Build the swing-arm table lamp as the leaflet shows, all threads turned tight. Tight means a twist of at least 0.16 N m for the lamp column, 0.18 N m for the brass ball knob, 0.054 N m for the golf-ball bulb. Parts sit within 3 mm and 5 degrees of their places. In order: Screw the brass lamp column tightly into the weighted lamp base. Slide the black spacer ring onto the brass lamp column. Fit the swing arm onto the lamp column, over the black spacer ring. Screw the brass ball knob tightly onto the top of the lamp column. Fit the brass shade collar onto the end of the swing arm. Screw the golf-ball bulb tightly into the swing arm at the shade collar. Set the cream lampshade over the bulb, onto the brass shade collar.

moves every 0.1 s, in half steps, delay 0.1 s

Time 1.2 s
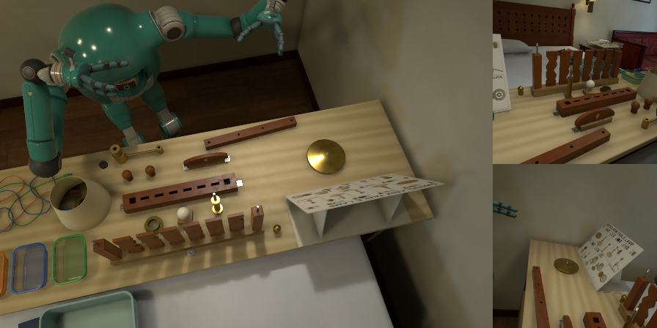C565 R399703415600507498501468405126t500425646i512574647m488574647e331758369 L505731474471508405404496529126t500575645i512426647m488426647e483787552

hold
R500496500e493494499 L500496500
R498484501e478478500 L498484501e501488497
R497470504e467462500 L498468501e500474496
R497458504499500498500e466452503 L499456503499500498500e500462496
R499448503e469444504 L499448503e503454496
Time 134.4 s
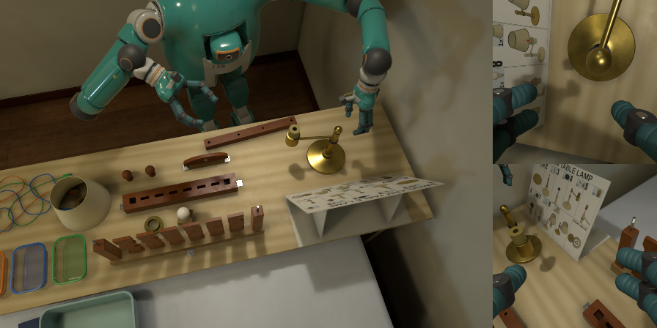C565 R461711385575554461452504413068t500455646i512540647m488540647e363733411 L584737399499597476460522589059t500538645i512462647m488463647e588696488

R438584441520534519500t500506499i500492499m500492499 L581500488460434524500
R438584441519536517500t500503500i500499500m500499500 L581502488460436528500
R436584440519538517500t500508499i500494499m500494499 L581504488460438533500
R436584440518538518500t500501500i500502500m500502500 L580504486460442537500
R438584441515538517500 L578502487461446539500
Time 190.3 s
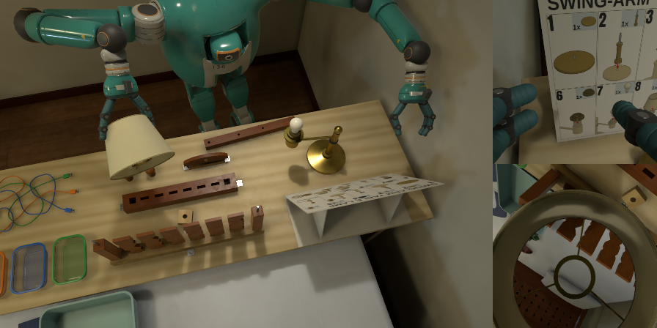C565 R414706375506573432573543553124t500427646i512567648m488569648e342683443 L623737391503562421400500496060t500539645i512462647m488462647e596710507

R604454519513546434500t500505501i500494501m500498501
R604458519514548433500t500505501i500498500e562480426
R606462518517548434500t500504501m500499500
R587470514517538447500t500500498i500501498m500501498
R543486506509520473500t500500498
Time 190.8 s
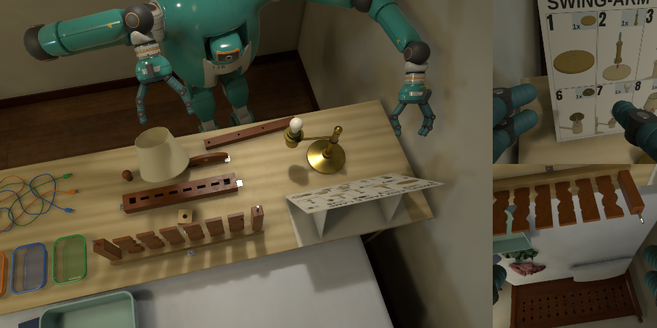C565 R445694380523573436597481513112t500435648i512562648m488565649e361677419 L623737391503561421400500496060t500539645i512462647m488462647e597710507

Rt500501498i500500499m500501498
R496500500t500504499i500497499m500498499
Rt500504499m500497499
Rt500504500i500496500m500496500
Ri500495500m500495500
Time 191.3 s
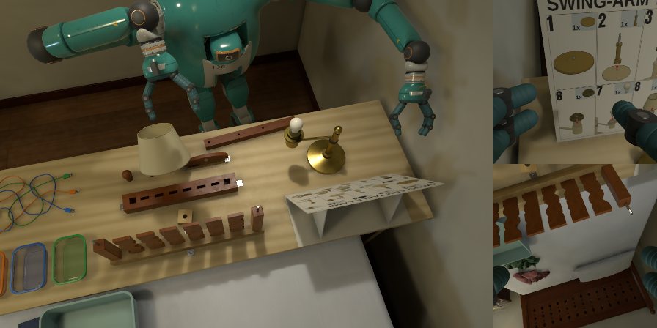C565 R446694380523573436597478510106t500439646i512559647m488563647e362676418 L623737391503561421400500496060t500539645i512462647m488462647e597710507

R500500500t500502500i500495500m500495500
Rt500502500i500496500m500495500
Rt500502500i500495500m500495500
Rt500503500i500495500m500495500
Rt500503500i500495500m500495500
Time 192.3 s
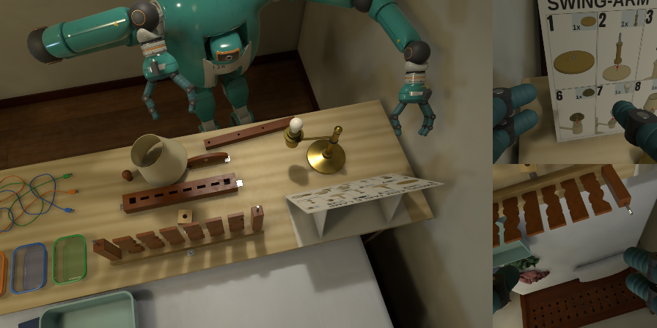C565 R446694380523573436597478510082t500448646i512545647m488548647e362677418 L623737391503561421400500496060t500539645i512462647m488462647e597710507

Rt500504500i500495500m500495500
Rt500504500i500495500m500495500
Rt500504500i500495500m500495500
Rt500504500i500495500m500495500
Rt500504500i500495500m500495500
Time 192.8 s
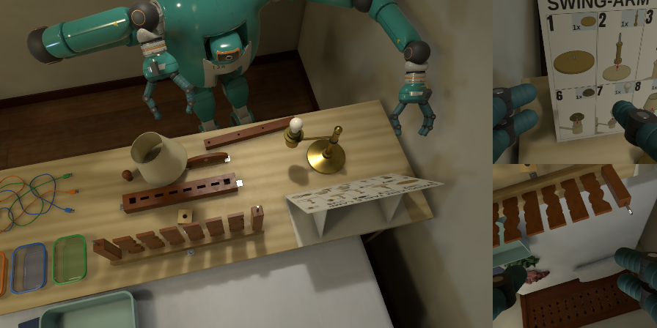C565 R446694380523573436597478510069t500454646i512538647m488541647e362677418 L623737391503561421400500496060t500539645i512462647m488462647e597710507

Rt500504500i500495500m500495500
Rt500504500i500495500m500495500
Rt500505500i500495500m500495500
Rt500505500i500495500m500495500
Rt500505500i500495500m500495500
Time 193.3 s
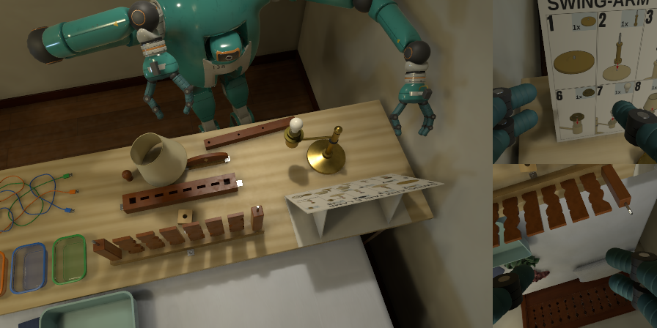C565 R446694380523573436597478510057t500459646i512532647m488535647e362677418 L623737391503561421400500496060t500539645i512462647m488462647e597710507

Rt500505500i500495500m500495500
Rt500505500i500495500m500495500
Rt500505500i500495500m500495500
Rt500506500i500495500m500495500
Rt500506500i500495500m500495500
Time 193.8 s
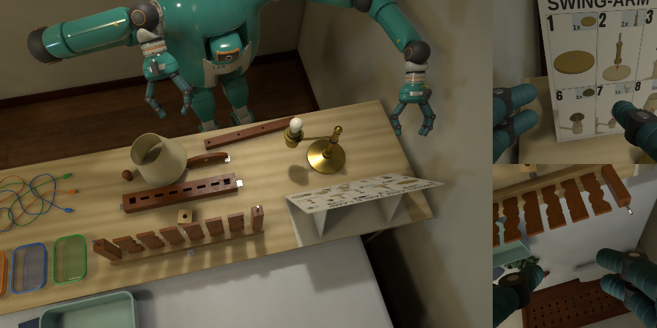C565 R446694380523573436597478510042t500467646i512524647m488527647e362677418 L623737391503561421400500496060t500539645i512462647m488462647e597710507

Rt500506500i500495500m500495500
Rt500506500i500495500m500495500
Rt500506500i500495500m500495500
Rt500506500i500495500m500495500
Rt500506500i500495500m500495500
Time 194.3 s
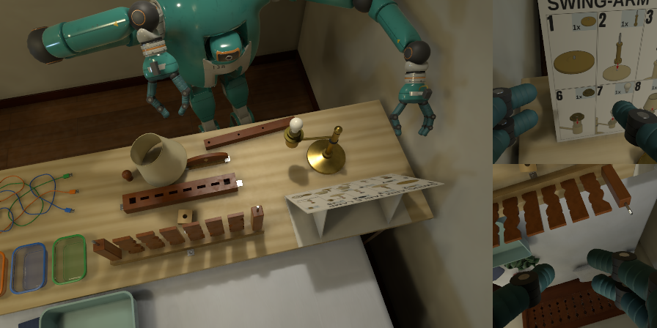C565 R446694380523573436597478510024t500477646i512516647m488520647e362677418 L623737391503561421400500496060t500539645i512462647m488462647e597710507

Rt500506500i500495500m500495500
Rt500506500i500495500m500495500
Rt500506500i500495500m500495500
Rt500506500i500494500m500495500
Rt500506500i500494500m500495500
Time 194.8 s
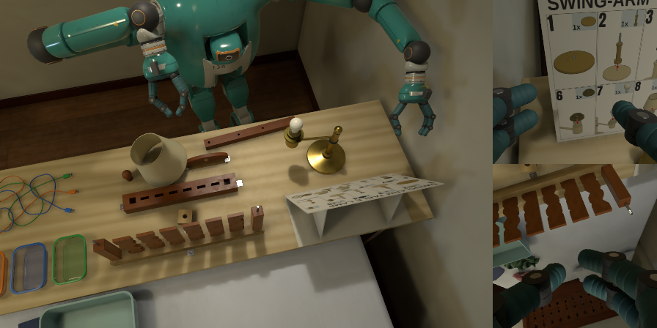C565 R446694380523573436597478510010t500485646i512510647m488513647e362677418 L623737391503561421400500496060t500539645i512462647m488462647e597710507

Rt500506500i500495500m500495500
Rt500494500i500510500m500506500
Rt500488499i500515499m500512499
Rt500482500i500520500m500519500
Rt500478500i500523500m500523500
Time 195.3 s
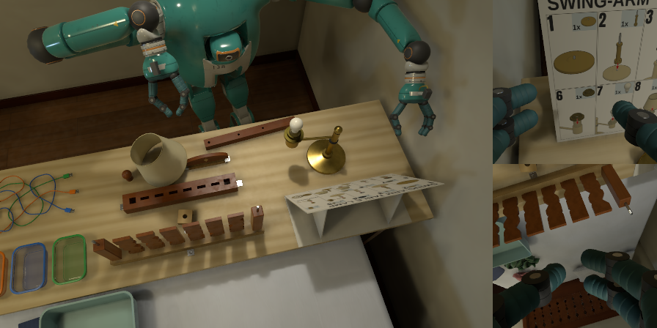C565 R446694380523573436597478510018t500481646i512516646m488517646e362677418 L623737391503561421400500496060t500539645i512462647m488462647e597710507

Rt500474501i500528501m500528501
Rt500470501i500532500m500526502
Rt500467499i500534499m500530499
Rt500472499i500532498m500528499
Rt500470492i500530492m500528493
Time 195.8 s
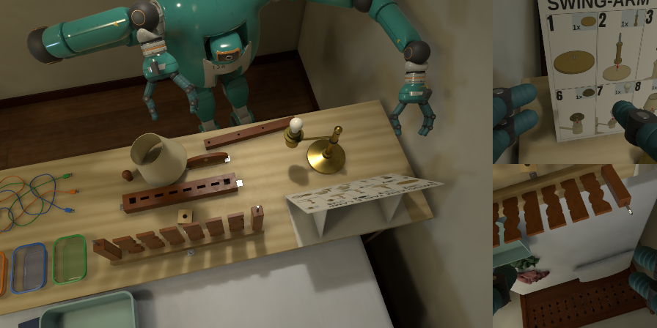C565 R446694380523573436597478510113t500434647i512565647m488562648e362677418 L623737391503561421400500496060t500539645i512462647m488462647e597710507

Rt500473487i500526488m500526489
Rt500473481i500526484m500524487
R498502501501502497500t500500501i500496503m500499502
R490510503506506490500t500507505i500493505m500497503
R479522503511512481500t500502501i500499499m500503497
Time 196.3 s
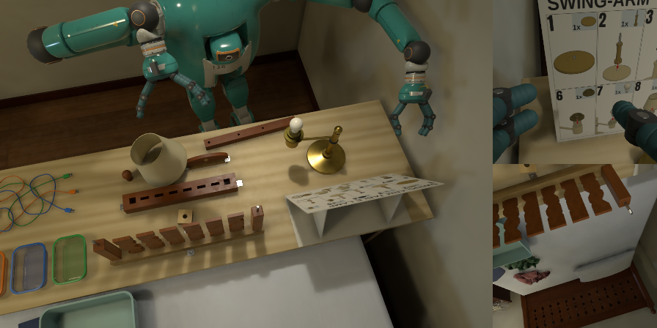C565 R445695380524573436596475507126t500412638i512586640m488584641e360677419 L623737391503561421400500496060t500539645i512462647m488462647e597710507

R465536506518520469500t500494495i500507494m500510493
R452546507526526461500
R442556508531532454500
R436564511537536449500
R433566512542538449500i500501499
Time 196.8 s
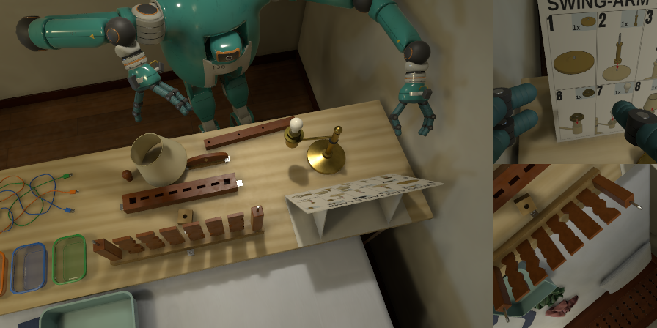C565 R434706382536576445582446479126t500406633i512592635m488593635e347682434 L623737391503561421400500497060t500539645i512462647m488462647e597710507

R432564511545540450500e456524606
R432564511548540452500
R434566510551540453500
R433566508551538458500
R431566509554538461500
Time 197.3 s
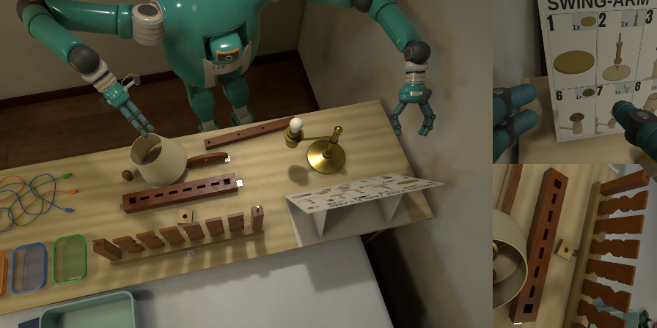C565 R415726386556575464531441425126t500406633i512592634m488593634e335688465 L623737391503561421400500496060t500539645i512462647m488462647e597710507

R434568510559538465500e493516532
R436570511560536467500
R444572509559534471500
R452572507557532475500
R468568507550528480500
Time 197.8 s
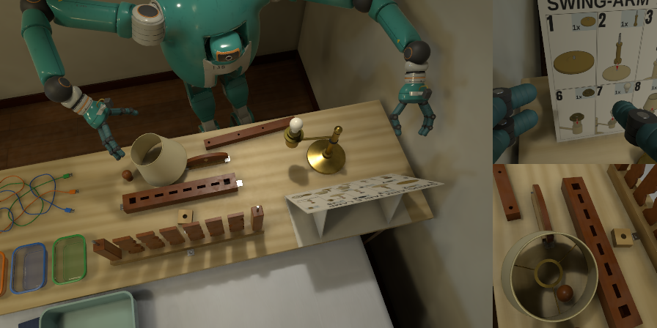C565 R400743389569570482492482402126t500406633i512592634m488593634e335690469 L623737391503561421400500496060t500539645i512462647m488462647e597710507

R480558505540522485500
R493544503527514491500
R501530502515508495500 L500500500
R503516501
hold
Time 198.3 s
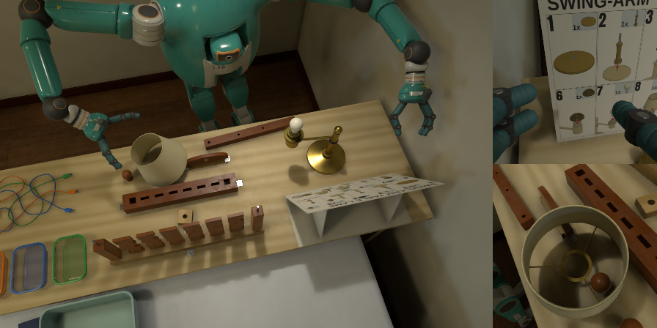C565 R397755390575566490477511403126t500406633i512592634m488593634e335690463 L623737391503561421400500496060t500539645i512462647m488462647e597710507

hold
hold
R512512501
R523526502499500498500
R530540503
R532546502499498498500
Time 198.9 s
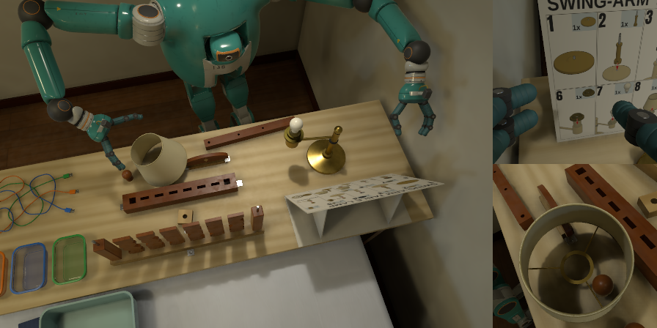C565 R400759390575566490477511403126t500406633i512592634m488593634e335691460 L623737391503561421400500496060t500539645i512462647m488462647e597710507

R531546500
R526542499
R520530499
R513518500
R504510500
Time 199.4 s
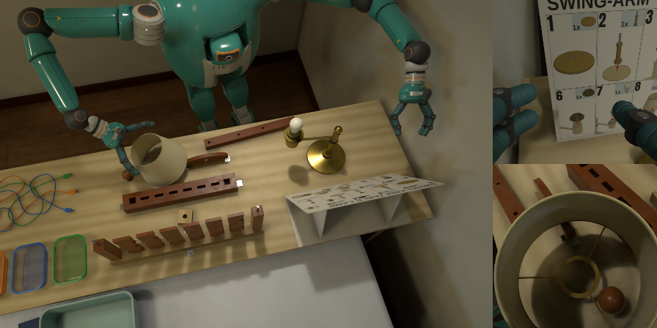C565 R408769390575565490478511403126t500406633i512592634m488593634e337692452 L623737391503561421400500496060t500539645i512462647m488462647e597710507

R500504500
hold
hold
Rt500507505i500495504m500496502
hold
Rt500507505i500495504m500496503
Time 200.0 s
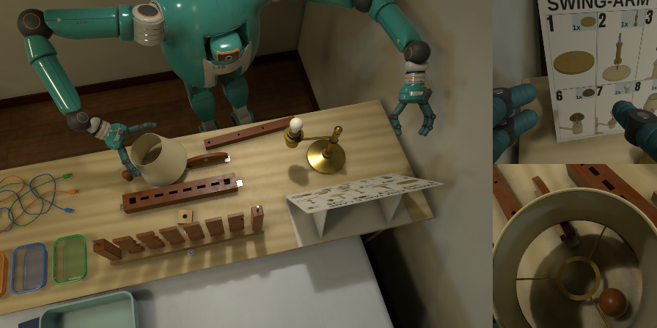C565 R408770390575565490478511403126t500407634i512592635m488593635e337692452 L623737391503561421400500496060t500539645i512462647m488462647e597710507

Rt500506504i500495504m500495504
Rt500505504i500495504
Rt500505503i500494504m500494504
Rt500505503i500493504m500494504
Rt500505503i500493504m500494504
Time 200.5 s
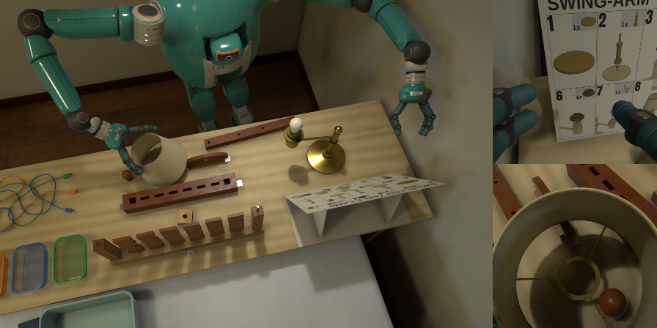C565 R408770390575565490478511403126t500418641i512583642m488585640e337692452 L623737391503561421400500496060t500539645i512462647m488462647e597710507

Ri500494503m500495503
Rt500503502i500495503m500494503
Rt500503501i500495502m500494503
Rt500503502i500495502
Rt500503501i500495501m500496502
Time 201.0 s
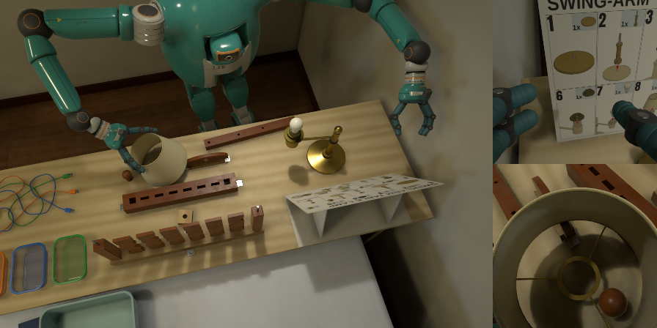C565 R408770390575565490478511403126t500423644i512575646m488577645e337692452 L623737391503561421400500496060t500539645i512462647m488462647e597710507

Rt500504501i500494500m500496501
Rt500499499m500501500
Rt500501501i500499501m500500501
Rt500506502i500498502m500497501
Rt500509503i500496502m500494502
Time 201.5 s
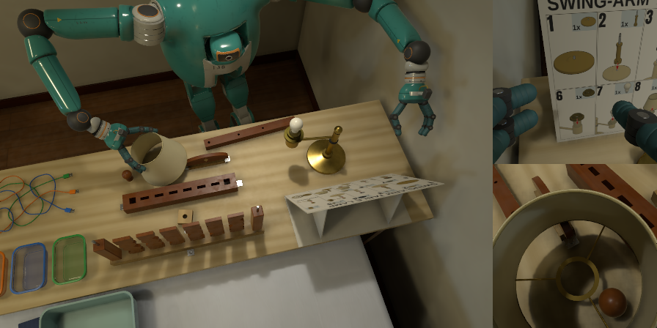C565 R408770390575565490478511403126t500425645i512571647m488575646e337692452 L623737391503561421400500496060t500539645i512462647m488462647e597710507

Ri500494502
Ri500492502m500493503
Rt500506502m500492503
Rm500493503
Rt500507502
R501500502
R500496504
R499494507
R497490508
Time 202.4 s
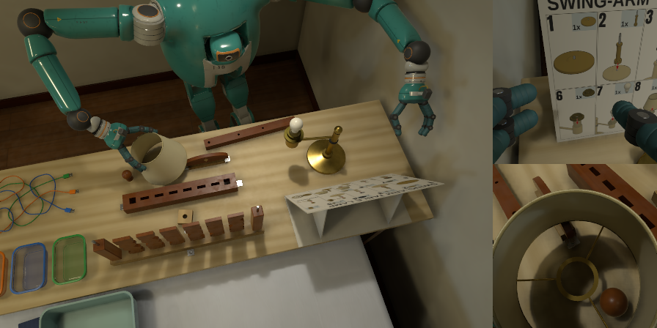C565 R408770390575565490478511403126t500428646i512569647m488573647e337692453 L623737391503561421400500496060t500539645i512462647m488462647e597710507

R498484505
R499476503e495504518
R501464502
R502448499
R504434500
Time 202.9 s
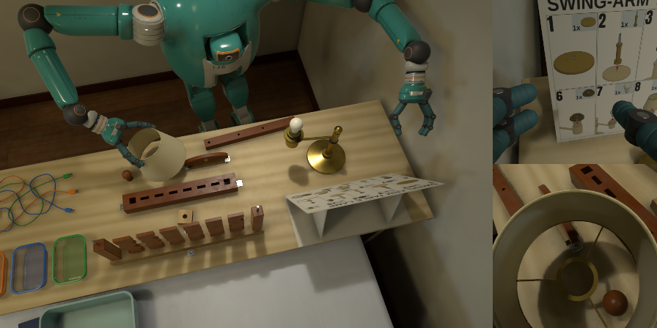C565 R408761391575565490478511403125t500429646i512568648m488573647e335691459 L623737391503561421400500496060t500539645i512462647m488462647e597710507

R511420499
R522410500501500502500
R536406501499502503500
R555408503500502504500
R572410503500500504500
